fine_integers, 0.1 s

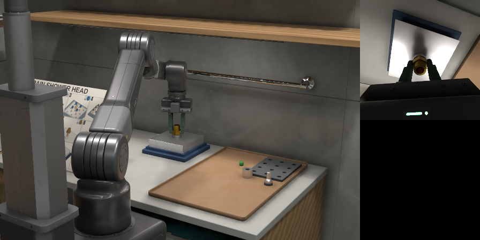R 746 226 85, 0 0 -100, 38 -93 0, 32. Base. Camera -892 -849 677, 81 52 -27, 55 -84 1
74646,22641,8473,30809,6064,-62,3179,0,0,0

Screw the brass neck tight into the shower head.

74660,22615,8377,31388,-889,-13,0,2,0,-3
